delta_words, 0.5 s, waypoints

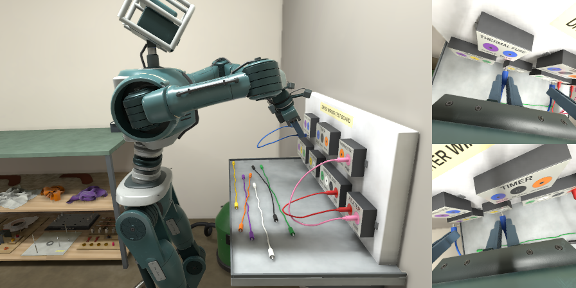R 296 273 1004, 50 85 15, -4 20 -98, 11. L 301 270 1144, 51 84 -17, -2 -19 -98, 11. Base. Camera 507, -1 29 96, 100 4 0

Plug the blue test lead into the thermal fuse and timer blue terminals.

R right 6 tipaway 0 close 11 L right 5 tipaway 0 close 11 B500500500
